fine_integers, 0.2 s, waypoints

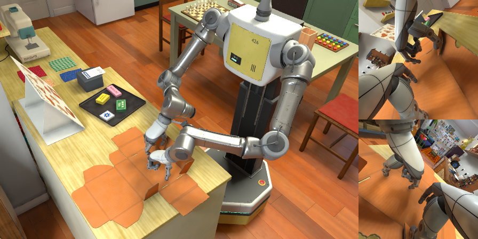R 622 -50 38, -7 -8 -99, 100 -4 -6, 40, tips 13 12 130, 17 90 131, 7 47 80, -11 44 71. L 688 46 17, 15 3 -99, -25 97 0, 54, tips 11 -3 134, 15 -99 135, 7 -47 77, -11 -44 68. Camera 1231 710 1096, -52 -53 -67, -74 68 4
62249,-5017,3785,22496,21706,-1598,4023,1268,1219,12981,1663,9018,13131,657,4707,7991,-1076,4386,7101,68815,4603,1699,-3749,29651,229,5432,1078,-280,13377,1453,-9947,13463,658,-4716,7678,-1093,-4364,6805

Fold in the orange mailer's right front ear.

65029,-6738,4866,20976,22270,-565,3382,1375,1651,12411,1612,8481,12559,659,4708,8001,-1075,4386,7110,68640,4974,-191,-3794,29798,340,5242,1078,-379,13370,1653,-9770,13562,659,-4719,7737,-1095,-4374,6866
